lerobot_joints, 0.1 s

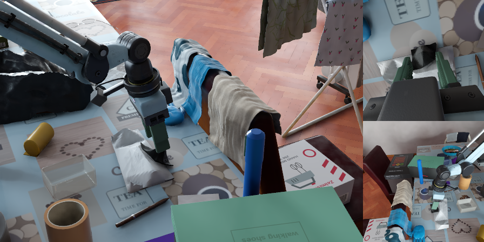R joints -31 21 134 -3 80 17, 354 203 725, 17 5 -98, 26 -97 0, 46. Camera 290 -704 1379, 10 82 -56, 99 -13 -1
{"j1.pos": -31.3, "j2.pos": 21.3, "j3.pos": 133.5, "j4.pos": -2.9, "j5.pos": 80.2, "j6.pos": 16.5, "grip.pos": 48}

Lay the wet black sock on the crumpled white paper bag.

{"j1.pos": -31.2, "j2.pos": 24.5, "j3.pos": 136.6, "j4.pos": -2.8, "j5.pos": 80.0, "j6.pos": 16.4, "grip.pos": 48}
